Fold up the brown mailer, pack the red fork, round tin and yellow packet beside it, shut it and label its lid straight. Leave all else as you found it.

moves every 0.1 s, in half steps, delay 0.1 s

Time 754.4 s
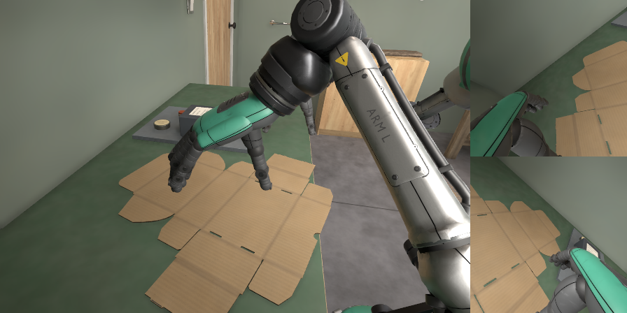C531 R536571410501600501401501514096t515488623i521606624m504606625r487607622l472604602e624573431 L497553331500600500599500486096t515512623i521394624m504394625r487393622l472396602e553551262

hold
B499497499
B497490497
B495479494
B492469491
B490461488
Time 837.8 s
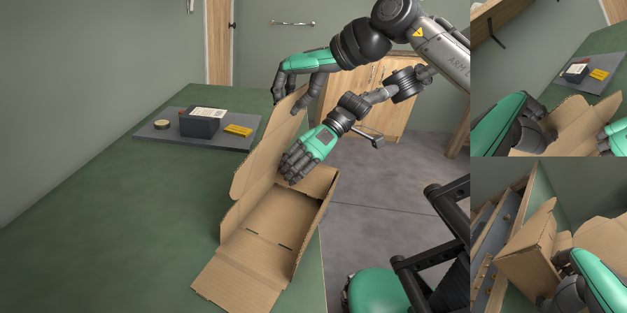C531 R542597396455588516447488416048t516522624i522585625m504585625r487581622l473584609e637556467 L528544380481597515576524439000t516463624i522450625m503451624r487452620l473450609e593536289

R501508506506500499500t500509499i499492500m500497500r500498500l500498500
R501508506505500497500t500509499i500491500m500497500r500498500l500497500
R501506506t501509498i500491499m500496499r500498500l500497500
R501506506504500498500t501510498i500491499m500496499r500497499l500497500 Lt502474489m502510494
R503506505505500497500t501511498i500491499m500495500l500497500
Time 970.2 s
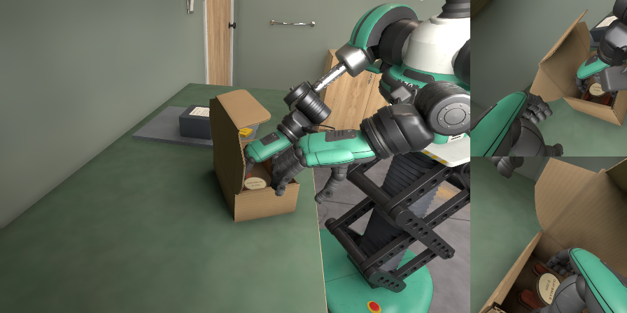C531 R515597383488599497404488473078t515500625i521593626m503594625r487593622l472593608e559572473 L529567344480598507593521468050t515485624i521420625m504420626r488420622l472418610e636555308

Rl500503499
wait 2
R500498500
R503486501
R504470503
R511446508
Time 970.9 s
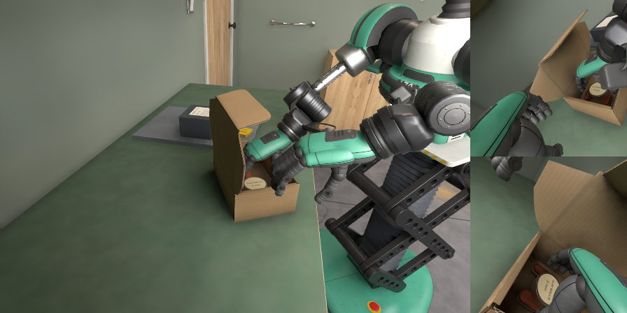C531 R515595383488599497404488473082t515498625i521595626m503595625r487595622l472596606e559572473 L529567344480598507593521468050t515485624i521420625m504420626r488420622l472418610e636555308

R516430517
R515432537502496499500
R511446560504492500500
R501466583505488502500e492490574
R489482596507484501500
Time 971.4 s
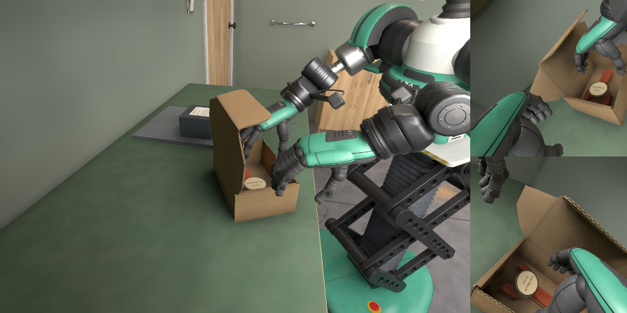C531 R518579393488599497406488470082t515498625i521595626m503595625r487595622l472597606e556570477 L529567343480598507593521468050t515485624i521420625m504420626r488420622l472418610e636555308

R480494605507480501500
R479496606508478503500
R480496605510474502500
R485496605513472502500
R490496607515466503500
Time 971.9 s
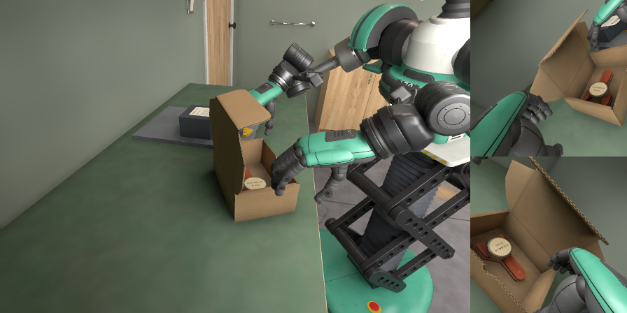C531 R513578420486599502414489450082t515498625i521595626m503595625r487595622l472597606e559566505 L529567344480598507593521468050t515485624i521420625m504420626r488420622l472418610e636555308

R498498607515460503500e546440618
R501502606515458503500e556426615
R503506605515460503500
R504514602514464502500
R504526595512468501500
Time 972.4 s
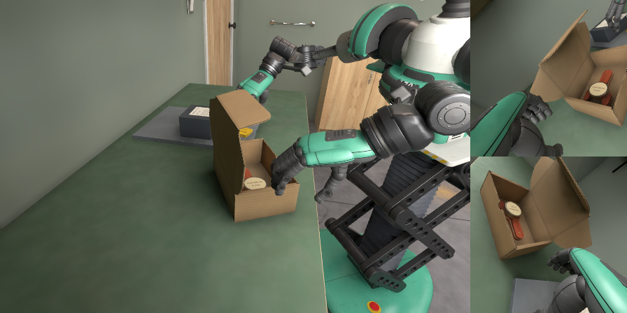C531 R513578449480598510438495422082t515498625i521595626m503595625r487595622l472597606e573550535 L529567344480598507593521468050t515485624i521420625m504420626r488420622l472418610e636555308

R503538575510476502500
R502548551505486502500
R500548527503494501500
R501542511502498499500
R501524502
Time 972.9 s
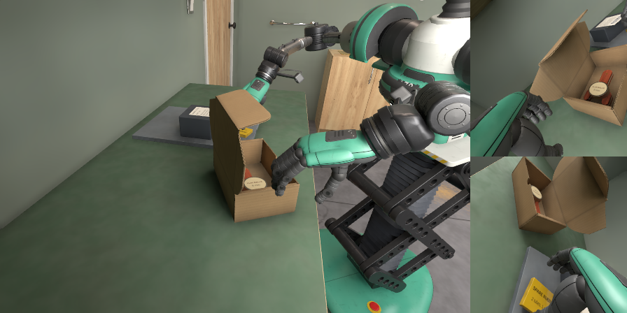C531 R514589463477597513451500413082t515498625i521595626m503595625r487595622l472597606e584531546 L530567344480598507593521469050t515485624i521420625m504420626r488420622l472418610e636555308

R500510500
R500500500
hold
hold
hold
R493510504
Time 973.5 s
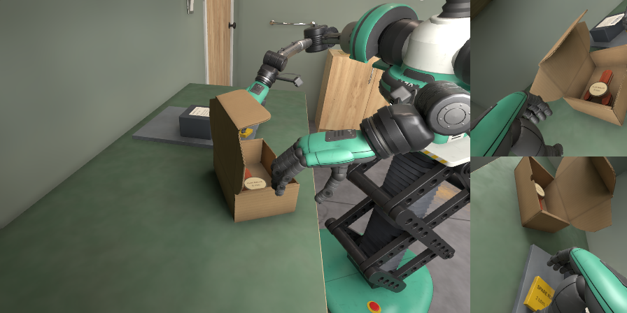C531 R514591463478597513451500413082t515498625i521595626m503595625r487595622l472597606e584532546 L529567344480598507593521468050t515485624i521420625m504420626r488420622l472418610e636555308

R487520509
R481530512500498500500
R480532513
R482530509
R488520506
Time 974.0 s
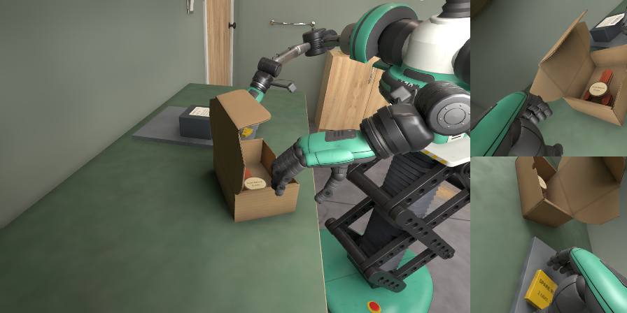C531 R510597466478597513452500413082t515498625i521595626m503595625r487595622l472597606e584536546 L529567344480598507593521468050t515485624i521420625m504420626r488420622l472418610e636555308

R495510503
hold
hold
hold
R499500503498502492500t500504500i500497500m501495500r500495500l500496502
R497496504495502487500
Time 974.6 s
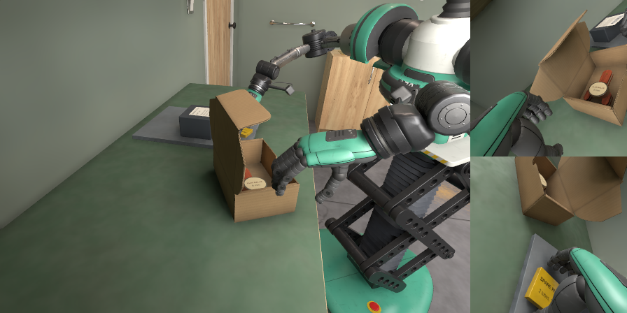C531 R509599466477597512452499412082t515498625i521595626m503595625r487595622l472597606e583537545 L530567344480598507593521468050t515485624i521420625m504420626r488420622l472418610e636555308

R496494502494500489500i500496500m500495500r500495500l500496502
Rt500503500i500496500m500495500r500495500l500496501
Rt500503500i500496500m500495500r500495500l500496501
Rt500503500i500496500m500495500r500495500l500496500
Rt500503500i500496500m500495500r500495500l500499499
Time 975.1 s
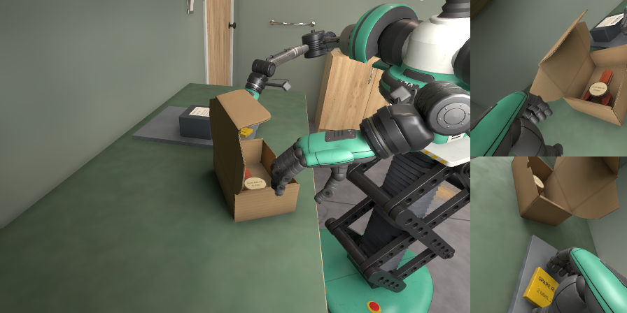C531 R508598467484598509451500413070t515504625i521590626m504587625r488587622l473587610e583538545 L529567344480598507593521468050t515485624i521420625m504420626r488420622l472418610e636555308

Rt500503500i500496500m500495500r500495500l499501499
Rt500503500i500496500m500495500r500495500l499502498
Rt500503500i500496500m500495500r500495500
Rt500504500i500496500m500495500r500495500
Rt500504500i500495500m500495500r500495500l500497500
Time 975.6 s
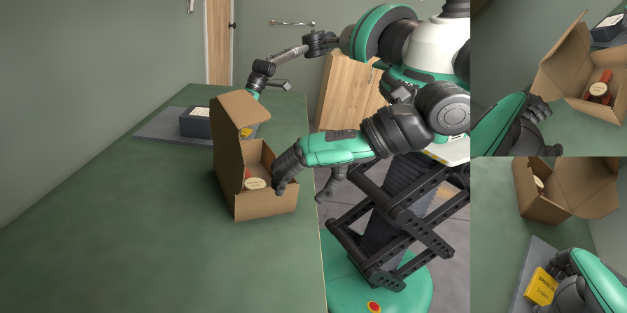C531 R508598467484598509451500413060t515507625i521584626m504580626r488580622l473584610e583538545 L529567344480598507593521468050t515485624i521420625m504420626r488420622l472418610e636555308

Rt500504500i500495500m500495500r500495500l500494500
Rt500499500i500495500m500500499r500495500
Ri500495500r500495500l500496500
Ri500494500r500495500l500495500
Rt500504500i500499500m500499500r500499500l500495500
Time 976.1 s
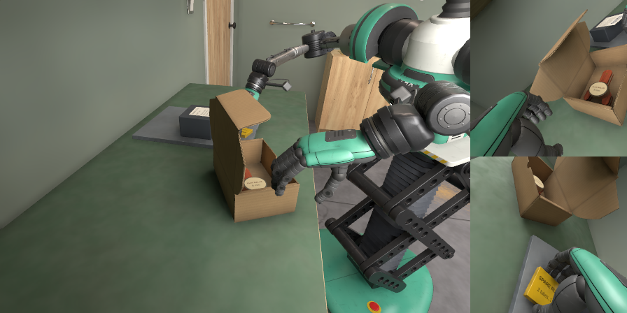C531 R508598467484598509451500413053t515508625i521577626m504577625r488571622l473579609e583538545 L529567344480598507593521468050t515485624i521420625m504420626r488420622l472418610e636555308

R500502500t500510499i500498499m500498500r500501500l500496500
Rt501515499i500496499m500496500r500502500
Ri500494499
R502502499t501514499i500491499m500494499r500498500l500498500
hold
Ri500491499l500498500
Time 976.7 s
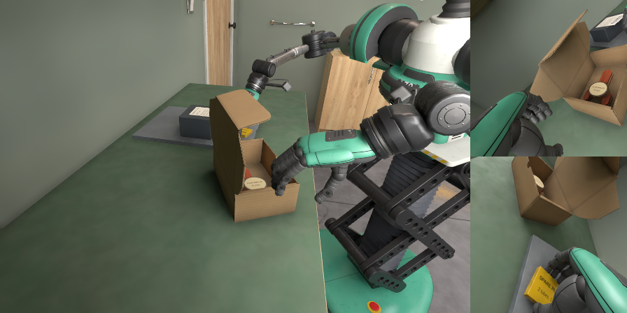C531 R508598467483598509451500413050t515511624i521575625m504575625r487570622l472572609e583538545 L529567344480598507593521468050t515485624i521420625m504420626r488420622l472418610e636555308

Rr500498499
R501502502
R503500501
R508494498
R516484492
R527466486500502500500
R538452478500506500500
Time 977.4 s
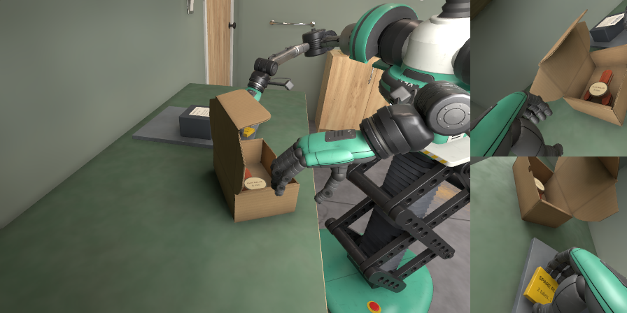C531 R511596465484598509451500413050t516510624i521575626m504575625r487570621l472571609e583536545 L529567344480598507593521468050t515485624i521420625m504420626r488420622l472418610e636555308

R539438471502516499500
R534432462502524499500
R517440446500536500500
R496452432500546500500
R481468415500550500500
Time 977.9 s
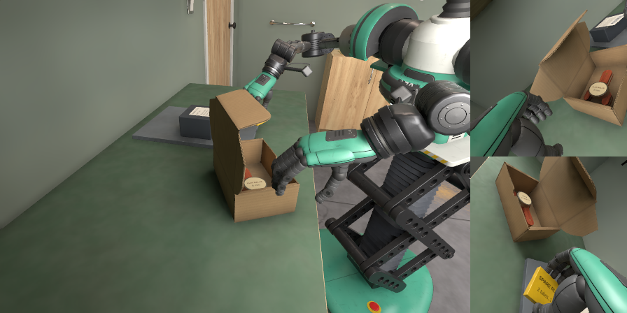C531 R518582457485598512437500423050t516510624i521575626m504575625r487570621l472571609e581538544 L530567344480598507593521468050t515485624i521420625m504420626r488420622l472418610e636555308

R476482402500550500500t500515499r500499500
R479494391500548500500
R485498386503544501500e422544351
R494502386503536501500e438524356
R501504386501526502500e456514368
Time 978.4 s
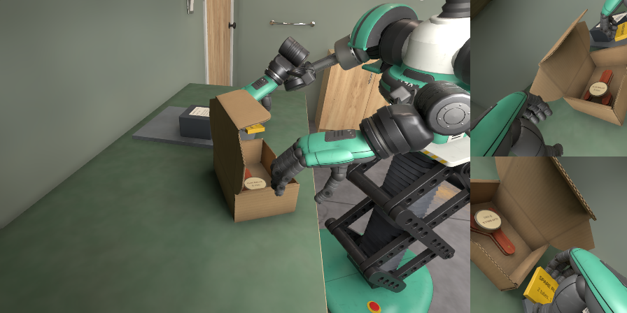C531 R513578429493598517408500461050t516510625i521575626m504575625r487570622l472571609e559562511 L529567344480598507593521468050t515485624i521420625m504420626r488420622l472418610e636555308

R506506391500518500500e472506382
R509506396500510500500
R509506414
R509506439498502501500
R504502469498502501500
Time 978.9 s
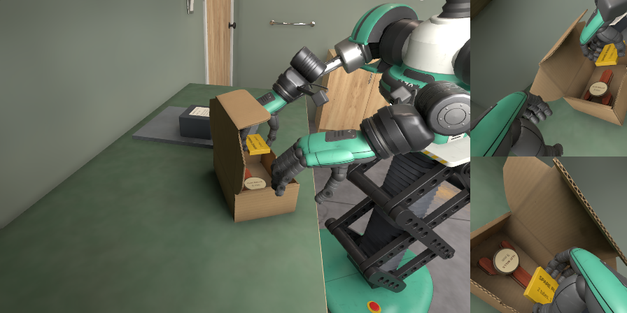C531 R515579403495598519404501472050t516511625i521575626m504575625r487570622l472571609e552563481 L530567343480598507593521469050t515485624i521420625m504420626r488420622l472418610e636555308

R502500490
hold
hold
R493516499
R486536498t499515499
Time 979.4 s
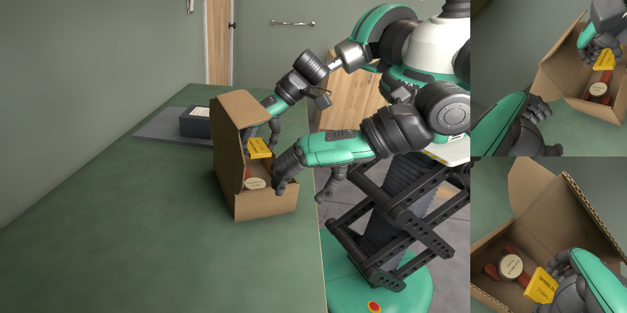C531 R515580400495598518404500473050t516510625i521575626m504575625r487570622l472571609e552563477 L529567344480598507593521468050t515485624i521420625m504420626r488420622l472418610e636555308

R480554497
R478562498
R486560498
R491546500
R496530500
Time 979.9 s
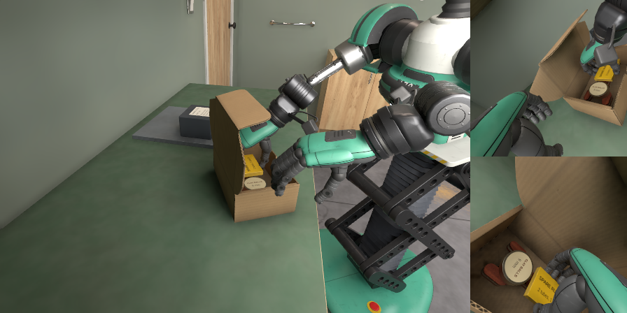C531 R511594400495598518404500473050t515510625i521575626m504575625r487570622l472571609e554567478 L529567344480598507593521469050t515485624i521420625m504420626r488420622l472418610e636555308

R500516500
R502508499
Re496496502
hold
hold
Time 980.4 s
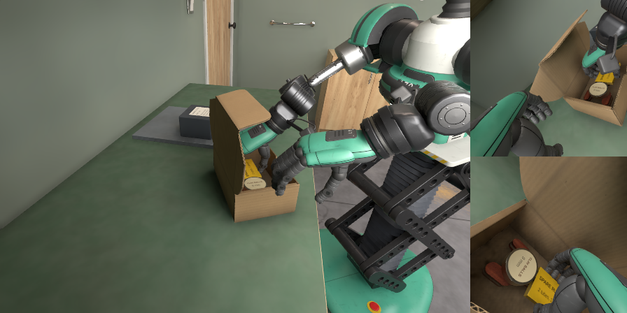C531 R510597399495598518404500473050t514510625i521575626m504575625r487570622l472571609e555568479 L530567344480598507593521468050t515485624i521420625m504420626r488420622l472418610e636555308

R500500500500500500500
hold
Rt501515499m500495499
hold
R500500500
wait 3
Rt502514499i500493499 Lt500501500
Rt501507500i500496500m500498500r500499500 Lt500506500i500494500m500494500r500494500l500494500
R503502501t499500500i500501500m500501500r500501500 Lt500512500i500489500m500488500r500489500l501492499
R503504501t500499500l500501500 Lt500516500i500484500m500484500r500484499l501490497
Rt500498500i500501500m500502500r500502500l500502500 Lt500515500i500486500m500486500r500486499l500491496
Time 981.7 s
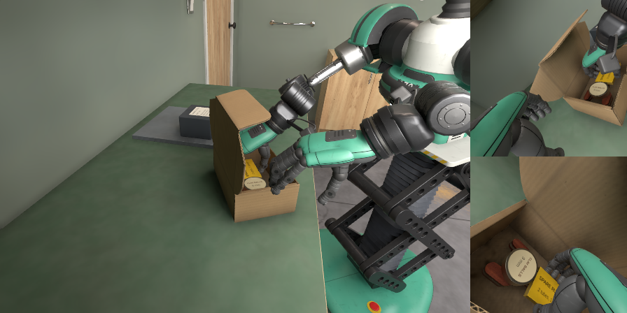C531 R510597400494598518404499473052t515509625i521577626m504576625r487571622l472571609e555568479 L529567344480598507593521468067t515494625i521412626m504412626r488411622l473411609e636555308

Rt500498500i500502500m500502500r500503500l500503500 Ll499489496
Rt500497500i500503500m500503500r500505500l500504500
Rt500493500i500511500m500510500r500513500l500514500
Ri500512500m500511500r500521499l501516500
Rt500498500m500509500r500516500l501512499
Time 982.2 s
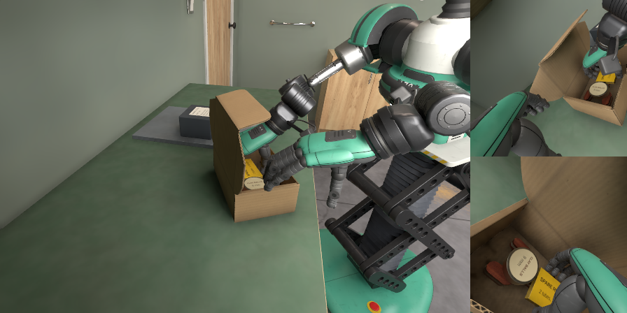C531 R510598400494598518404500473066t515503625i521585626m504584625r487581622l472582610e555568479 L529567344480598507593521469091t515506625i521400626m504401626r487400621l472400605e636555308

Rr500506500
Rl500503499
R503496501
R503486501r500499500
R503470501
R505448504
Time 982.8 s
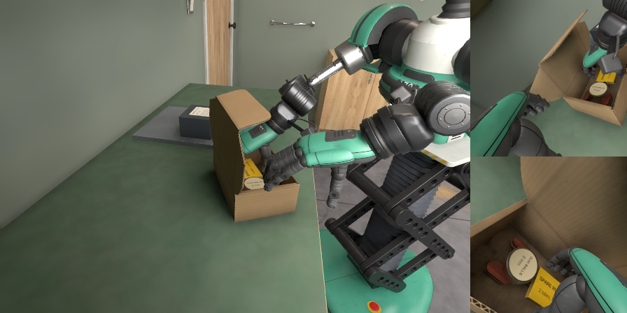C531 R511597400494598518404500473072t514503625i521590626m504590625r487591622l473592608e555568479 L529567344480598507593521468091t515506625i521400626m504401626r487400621l472400605e636555308

R509430509
R512428528 L501500502502494499500
R513438550 L502500504504486498500
R506458576499500498500 L505498509507476496500
R495480593496500497500e507496587 L506498512511464494500
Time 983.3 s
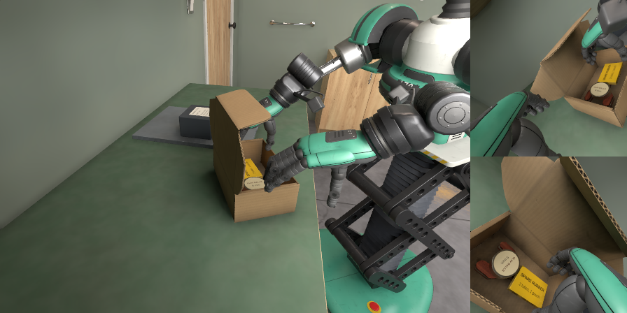C531 R513581405494598518404499473072t514503625i521590626m504590625r487591622l473592608e552564482 L530567344481598507594521473091t515506625i521400626m504401626r487400621l472400605e636555308

R484490603487500498500 L506500515515458494500
R480492603474500498500 L506500515515454494500
R479482597462504497500 L505498513514454493500
R478470591456506498500 L505496513514456493500
R481462576462508500500 L506498511512462494500
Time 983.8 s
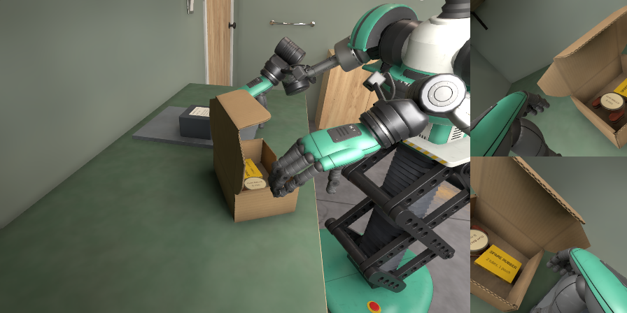C531 R509576430496600500404496474072t515503625i521590626m504590625r487591622l473592608e560565510 L531567347482598512598516512091t515506625i521400626m504401626r487400621l472400605e634558309

R486460555471510501500 L505500509509472495500
R492470531483508502500 L503500505505482497500
hold
R499498503
hold
